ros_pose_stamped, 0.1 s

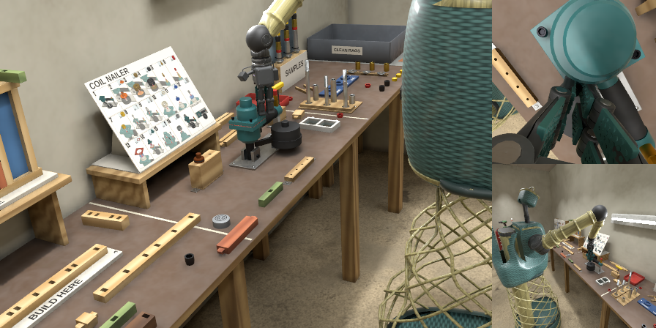R 665 -228 176, -1 3 -100, 53 -85 -3, 8. Base. Camera 13 1521 845, 35 -84 -42, -93 -35 -9
pose: {position: {x: 0.6653, y: -0.2276, z: 0.1757}, orientation: {x: -0.961, y: -0.275, z: 0.002, w: 0.016}}
gripper: {position: 0.0084}
base: {forward: 0.0000, left: 0.0000, turn_left: 0.000}

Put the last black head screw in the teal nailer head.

pose: {position: {x: 0.6662, y: -0.2286, z: 0.1735}, orientation: {x: -0.962, y: -0.274, z: 0.002, w: 0.016}}
gripper: {position: 0.0234}
